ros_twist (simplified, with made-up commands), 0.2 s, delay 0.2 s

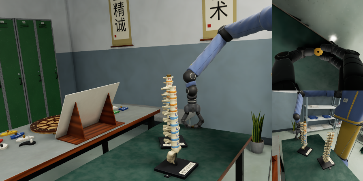R 618 -429 4, 0 0 -100, -97 -26 -1, 15, tips 0 -20 158, 15 17 160, -15 16 159. Base. Camera 304 1236 596, 39 -90 -18, -92 -38 -7

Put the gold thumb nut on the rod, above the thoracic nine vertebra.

twist: {linear: {x: -0.001, y: 0.008, z: 0.051}, angular: {x: 0.00, y: 0.00, z: 0.02}}
gripper: {position: 0.000}
thumb: {thumb_x: 0.000, thumb_y: 0.000, thumb_z: 0.000}
index: {index_x: 0.000, index_y: 0.000, index_z: 0.000}
middle: {middle_x: 0.000, middle_y: 0.000, middle_z: 0.000}
cmd_vel: {linear: {x: 0.000, y: 0.000}, angular: {z: 0.00}}
